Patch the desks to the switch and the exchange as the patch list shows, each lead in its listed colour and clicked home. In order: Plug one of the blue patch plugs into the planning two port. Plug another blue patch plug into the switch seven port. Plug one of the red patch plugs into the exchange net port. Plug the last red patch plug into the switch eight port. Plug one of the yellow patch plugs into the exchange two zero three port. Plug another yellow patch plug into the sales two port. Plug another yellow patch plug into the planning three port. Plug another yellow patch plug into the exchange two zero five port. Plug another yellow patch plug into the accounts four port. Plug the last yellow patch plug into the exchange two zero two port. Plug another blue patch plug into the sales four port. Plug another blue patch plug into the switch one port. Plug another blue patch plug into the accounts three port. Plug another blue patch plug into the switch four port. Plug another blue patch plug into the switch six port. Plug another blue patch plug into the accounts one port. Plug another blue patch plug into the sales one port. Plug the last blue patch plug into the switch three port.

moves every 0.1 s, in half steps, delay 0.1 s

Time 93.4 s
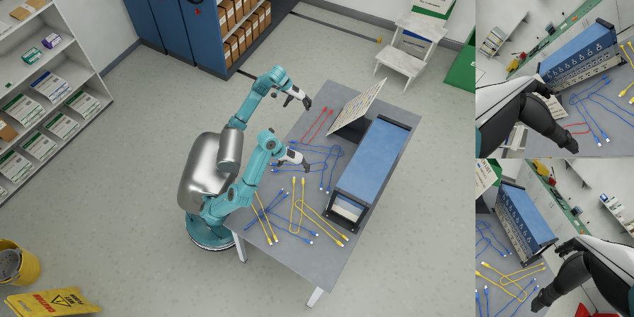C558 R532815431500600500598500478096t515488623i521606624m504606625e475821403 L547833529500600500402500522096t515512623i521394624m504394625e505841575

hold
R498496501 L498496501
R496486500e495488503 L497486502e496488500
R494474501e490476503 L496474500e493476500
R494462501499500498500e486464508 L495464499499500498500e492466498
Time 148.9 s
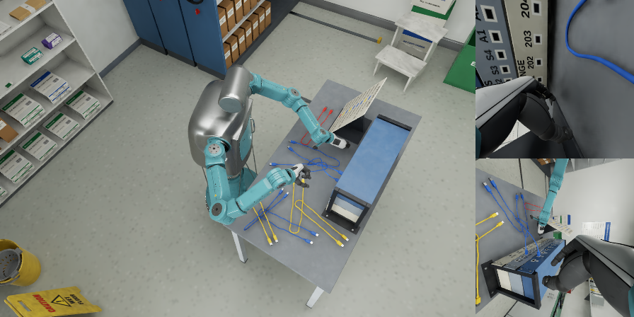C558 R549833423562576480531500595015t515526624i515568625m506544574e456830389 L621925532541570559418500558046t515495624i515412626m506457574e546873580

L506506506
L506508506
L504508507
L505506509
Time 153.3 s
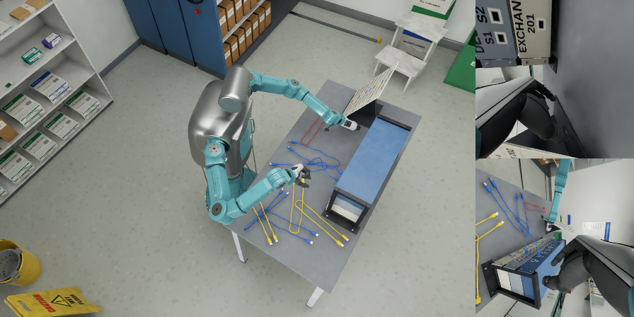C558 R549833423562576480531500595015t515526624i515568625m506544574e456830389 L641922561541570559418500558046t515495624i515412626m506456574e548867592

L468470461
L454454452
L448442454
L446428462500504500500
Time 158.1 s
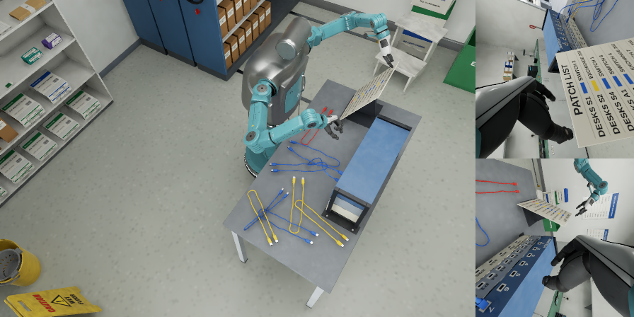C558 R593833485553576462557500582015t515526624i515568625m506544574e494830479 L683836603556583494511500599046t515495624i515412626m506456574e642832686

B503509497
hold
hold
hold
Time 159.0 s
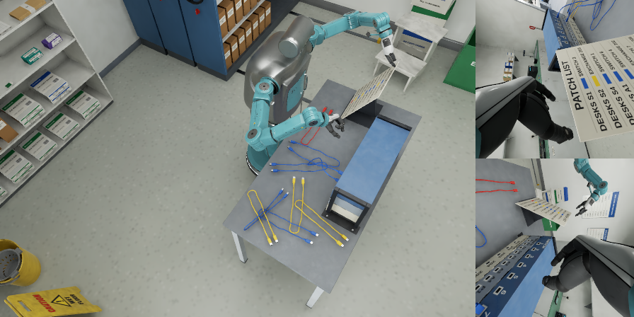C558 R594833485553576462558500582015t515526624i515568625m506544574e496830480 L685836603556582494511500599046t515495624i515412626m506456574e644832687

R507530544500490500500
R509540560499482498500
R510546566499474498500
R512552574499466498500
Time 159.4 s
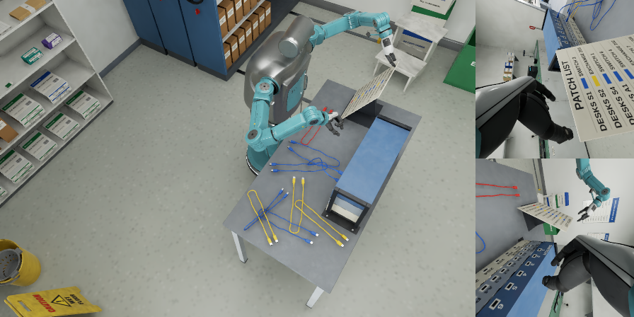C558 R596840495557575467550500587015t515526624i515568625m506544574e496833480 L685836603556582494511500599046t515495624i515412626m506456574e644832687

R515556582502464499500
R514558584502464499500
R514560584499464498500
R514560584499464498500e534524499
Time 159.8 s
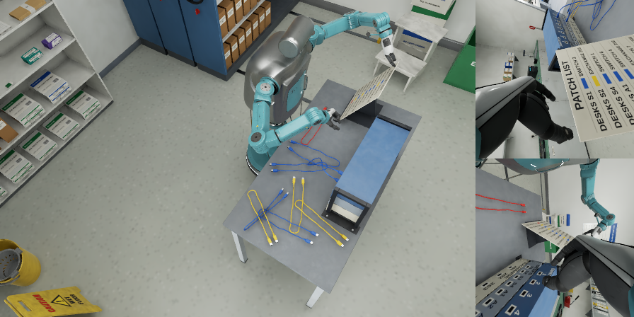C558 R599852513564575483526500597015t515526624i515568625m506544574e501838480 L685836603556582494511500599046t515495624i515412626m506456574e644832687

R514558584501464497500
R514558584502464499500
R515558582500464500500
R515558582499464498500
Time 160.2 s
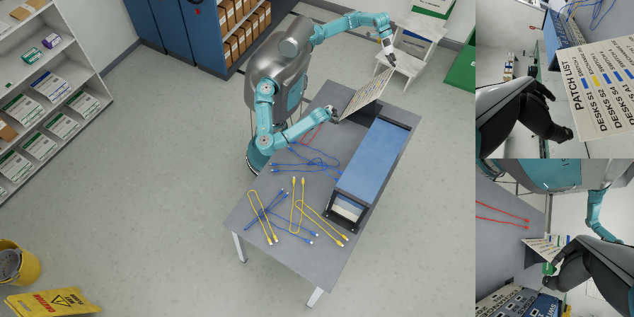C558 R602864532567574500500500600015t515526624i515568625m506544574e511845481 L685836603556582494511500599046t515495624i515412626m506456574e644832687

R515558582501462497500
R515556582501462497500e563536517
R516556581502464499500
R517558582502464499500
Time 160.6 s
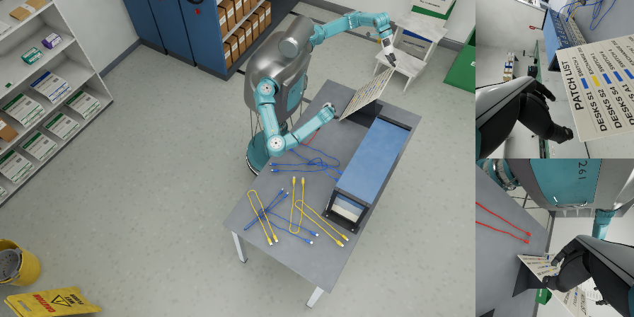C558 R605876550566573519473500596015t515526624i515568625m506544574e524853484 L685836603556582494511500599046t515495624i515412626m506456574e645832687

R516558583501464497500
R516558583501464497500
R516560583501464497500
R516562581500464500500e568532553
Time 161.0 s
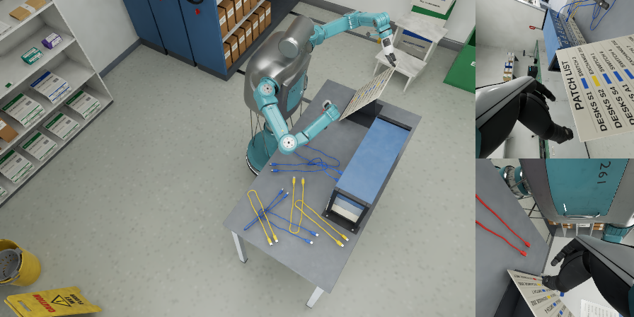C558 R609889568560572536448500585015t515526624i515568625m506544574e539863493 L685836603556582494511500599046t515495624i515412626m506456574e645832687

R516564576500464500500e565530557
R515562570501466497500e557530559
R513564562501468497500e551530561
R512562549502472499500
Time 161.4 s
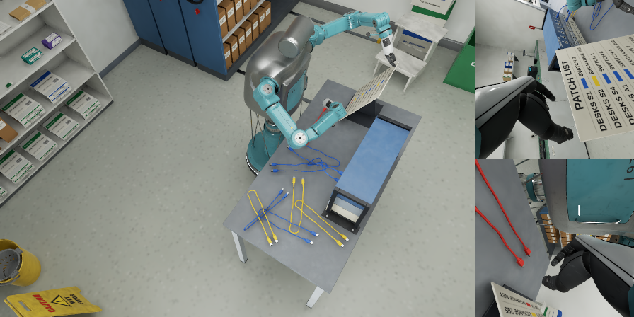C558 R612902584549571551428500569015t515526624i515568625m506544574e552869506 L685836603556582494511500599046t515495624i515412626m506456574e644832687

R508562537500478500500
R505558525500488500500
R504550514
R501530506
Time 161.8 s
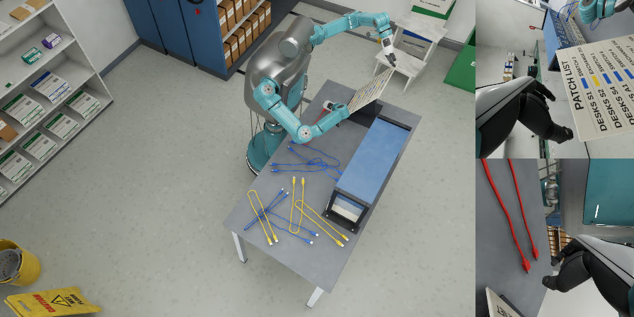C558 R613915592541570558419499558015t515526624i515568625m506544574e556875515 L685836603556582494511500599046t515495624i515412626m506456574e644832687

hold
R500500500
hold
R500502500
R500518500501504497500
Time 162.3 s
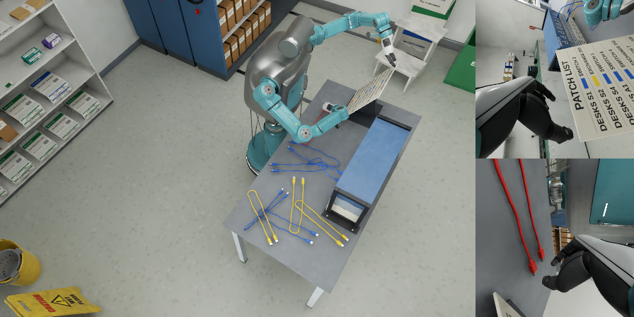C558 R613918592541570558419500559015t515526624i515568625m506544574e556875515 L685836603556582494511500599046t515495624i515412626m506456574e644832687

R500534500502506496500
R500538500502504496500
R500534500502502499500
R500528500e499506505
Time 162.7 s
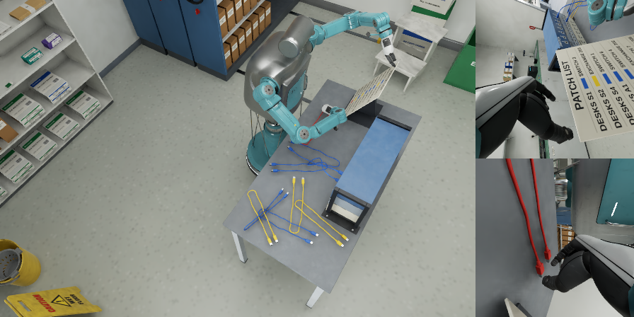C558 R613924592544569557421500561015t515526624i515568625m506544574e553879517 L685836603556582494511500599046t515495624i515412626m506456574e644832687

R500524500
hold
R500504500
R500500500
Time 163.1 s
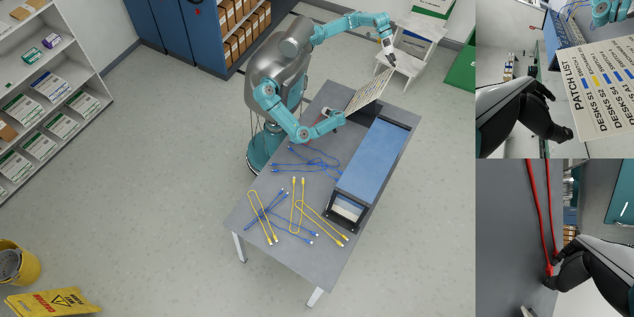C558 R613928592544569557421500561015t515526624i515568625m506544574e553880517 L685836603556582494511500599046t515495624i515412626m506456574e644832687

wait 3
Rt500505500i500496500
hold
Rt500505500i500496500
Rt500505500i500496500
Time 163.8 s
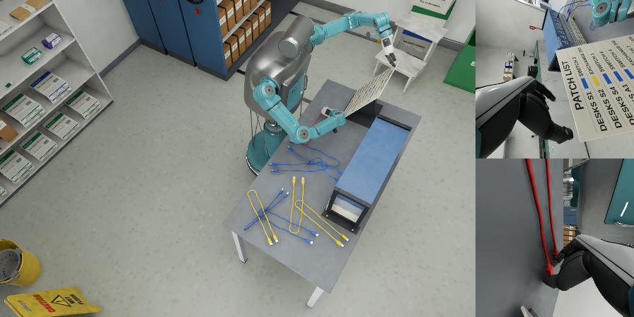C558 R613928592544569557421500561009t515530624i515564625m506544574e553880517 L685836603556582494511500599046t515495624i515412626m506456574e644832687

Rt500504500i500496500
Rt500504500i500496500
Rt500505500i501496500
Rt500505499i501495499
Rt501515495i502485495m500500497
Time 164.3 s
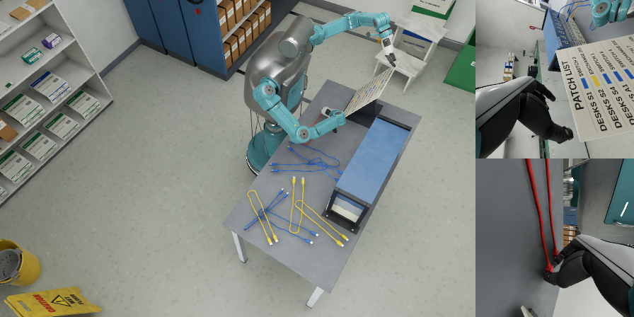C558 R613928592544569557421500561004t515534625i516561626m506544574e553880517 L685836603556582494511500599046t515495624i515412626m506456574e644832687

Rt503525489i504476489
Rt503527488i505474488m500500497
Rt503527488i505472487m500500497
Rm500500497
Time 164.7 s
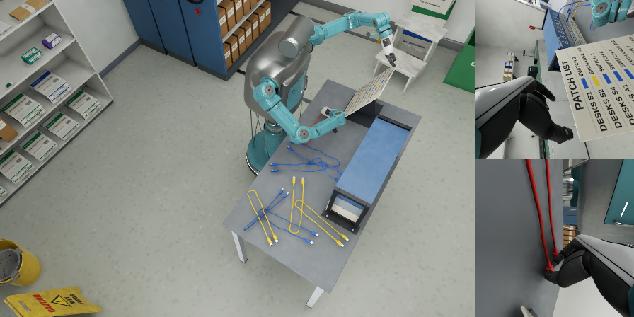C558 R613928592544569557421500561000t515536624i516560625m506544571e553880517 L685836603556582494511500599046t515495624i515412626m506456574e644832687

Rm500500497
Rm500500497
hold
Rm500500497
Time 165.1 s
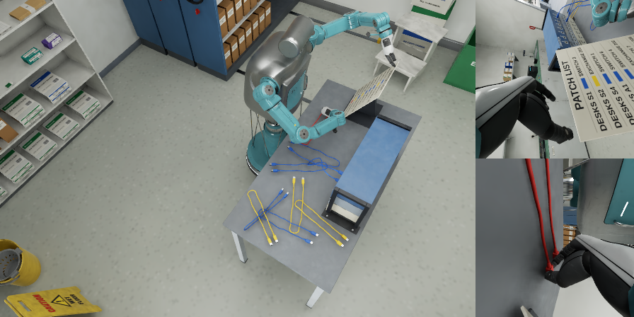C558 R613928592544569557421500561000t515536624i516560625m507544567e553880517 L685836603556582494511500599046t515495624i515412626m506456574e644832687

hold
R500486500m500500497
R497462499
R496438498
R494428497t504527488m500501498
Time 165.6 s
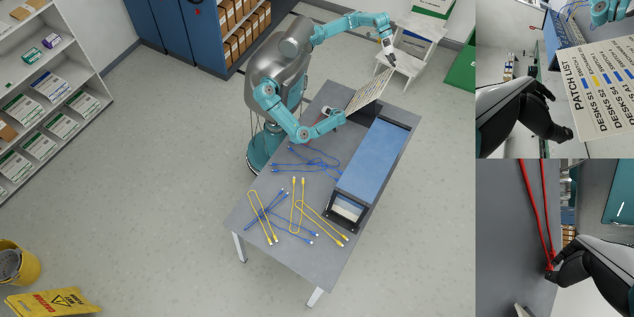C558 R613923592545569557421500561000t515536624i516560625m507544564e553877515 L685836603556582494511500599046t515495624i515412626m506456574e644832687

R494418497e506464471
R492406498e508458470
R493398495e509456472
R492394493e508454474
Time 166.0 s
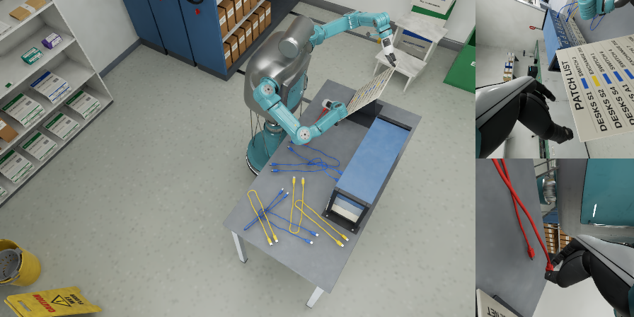C558 R611904592545569557421501561001t515536624i516560625m507545562e555869509 L685836603556582494511500599046t515495624i515412626m506456574e644832687

R491392492e509452476
R488392491e509450479
R487394489e507448480
R488392486500502500500e505446481
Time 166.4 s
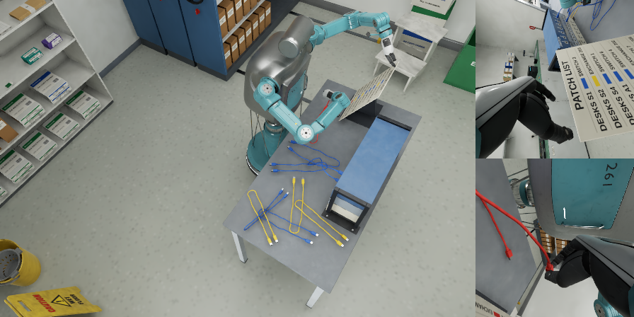C558 R609881590545569557421501561001t515536624i516560625m507545562e557858504 L685836603556582494511500599046t515495624i515412626m506456574e644832687

R487394485500506500500e502446480
R486394483502508499500e500446479
R484394479503510501500e494444478
R481396474501512502500e490442478
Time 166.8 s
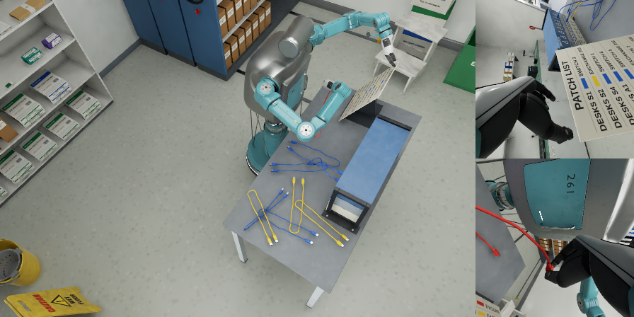C558 R606858586548569555424501565001t515536624i516560625m507545562e556846499 L685836603556582494511500599046t515495624i515412626m506456574e644832687

R478398469500514500500e481442474
R476402463500516500500e475444473
R473410453500520500500e464448470
R467418443501526502500e446456462
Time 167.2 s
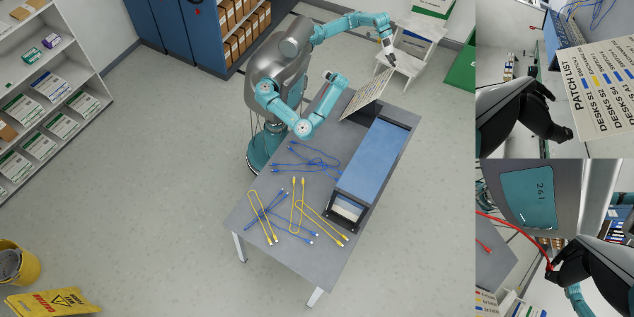C558 R601837579553569549432501573001t515536624i516560625m507545562e551834493 L685836603556582494511500599046t515495624i515412626m506456574e644832687

R461438428500530500500e427466457
R457464416500534500500e409484453
R457490409501536502500e393498455
R458510407501538502500
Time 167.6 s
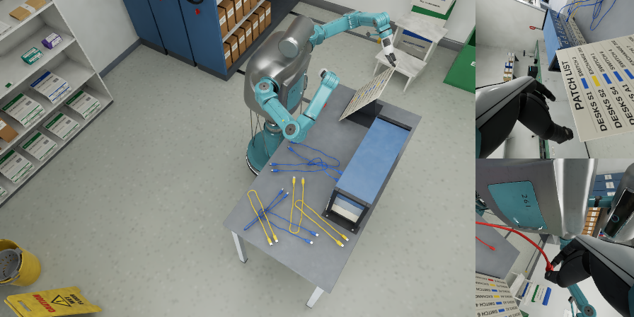C558 R593826562563569535451500587001t515536624i516560625m507545562e532830484 L685836603556582493511500599046t515495624i515412626m506456574e644832687

R458522407498538501500
R459528408498538501500
R462530409499536503500
R464534410499536503500e373506504
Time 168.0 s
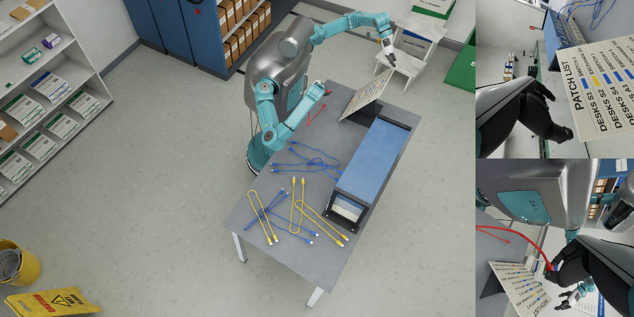C558 R585830542571569516477500597001t515536624i516560625m507545562e506834480 L685836603556582493511500599046t515495624i515412626m506456574e644832687

R464538410500538500500
R464542410500538500500
R465544412499536503500
R467546411499534503500t505527488
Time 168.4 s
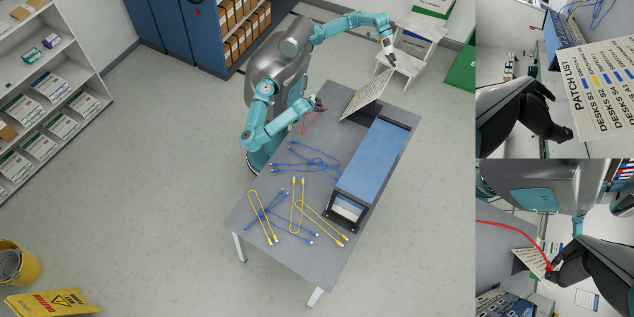C558 R577839522572569497504500600001t515536624i516560625m507545562e479833485 L685836603556582493511500599046t515495624i515412626m506456574e644832687

R468550412499534503500
R469554414498534501500
R472556415500532500500
R475560415500528500500
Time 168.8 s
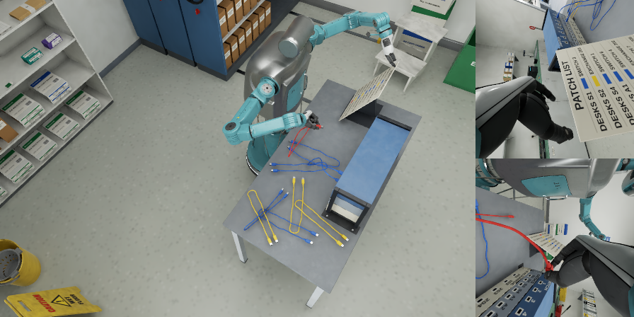C558 R570850502569570480529500596001t516536624i516560625m507545562e463827494 L685836603556582494511500599046t515495624i515412626m506456574e644832687

R481566419498526501500
R489570421499526503500
R497574423501524502500
R505580428500522500500
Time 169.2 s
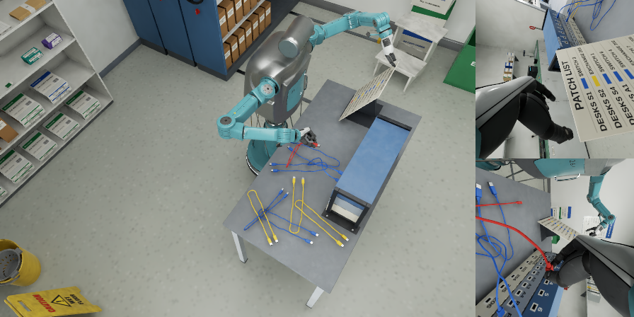C558 R567864484563570467546500589001t516536624i516560625m507545562e460825497 L685836603556582494511500599046t515495624i515412626m506456574e644832687

R512584433498518501500
R517586437498514501500
R523586440500510500500
R528588445
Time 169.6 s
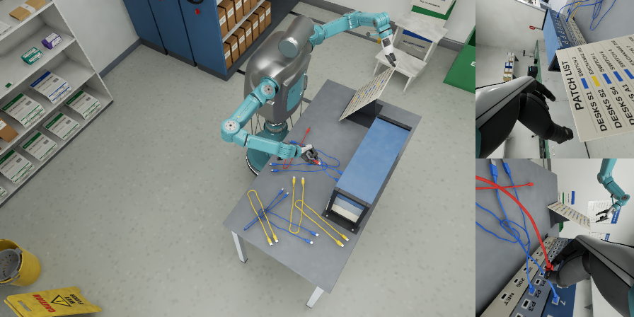C558 R569882470559570460557500583001t516536624i516560625m507545562e466832492 L685836603556582494511500599046t515495624i515412626m506456574e644832687

R533588449
R536586454
R536582458
R535574464
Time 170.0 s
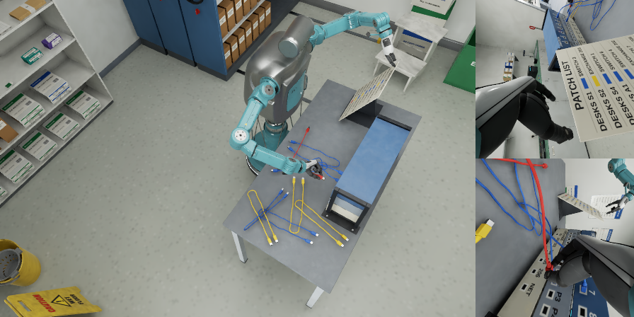C558 R576900459558570460557499582001t516536624i516560625m507545562e478843486 L685836603556582494511500599046t515495624i515412626m506456574e644832687

R531566470e550542490
R530556476e548534491
R526546481
R522540485
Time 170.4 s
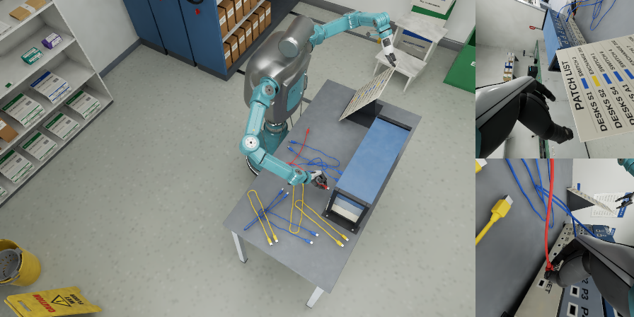C558 R583914453558570459557500582001t517536624i516560625m507545562e488851484 L685836603556582494511500599046t515495624i515412626m506456574e644832687

R515528489
R509512495
R502502499
hold
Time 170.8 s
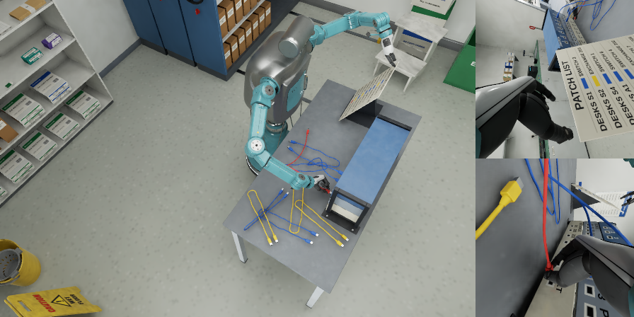C558 R586919451558570459557500582001t517536624i516560625m507545562e491854484 L685836603556582494511500599046t515495624i515412626m506456574e644832687

hold
hold
hold
R500500500
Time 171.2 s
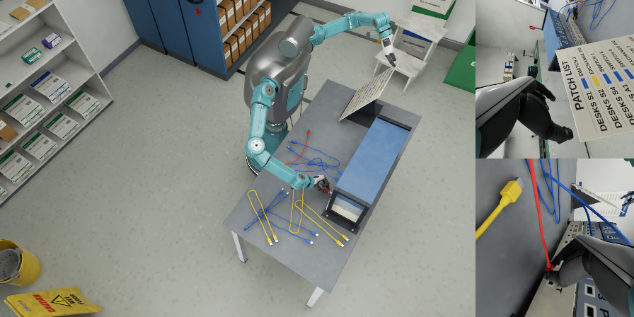C558 R586919451558570459558500582001t517536624i516560625m507545562e491854484 L685836603556582494511500599046t515495624i515412626m506456574e644832687

hold
hold
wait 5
R502500499
R502500496
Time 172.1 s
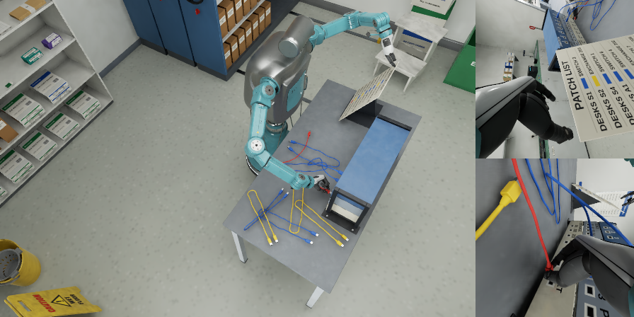C558 R586919451558570459558500582001t517536624i516560625m507545562e491854484 L685836603556582494511500599046t515495624i515412626m506456574e644832687

R504498495
R506498494
R506498494
R508500493
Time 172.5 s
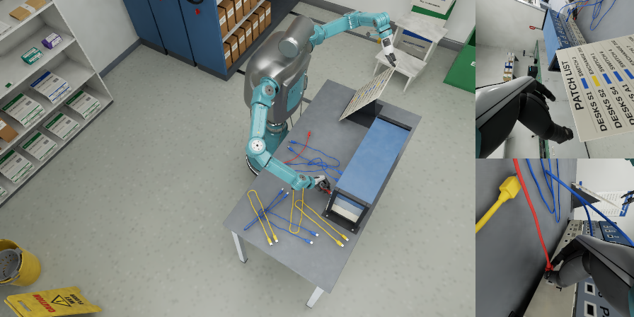C558 R587918450558570459558500582001t517536624i516560625m507545562e493855484 L685836603556582494511500599046t515495624i515412626m506456574e644832687

R510500494
R510500494
R508500493
R508500493
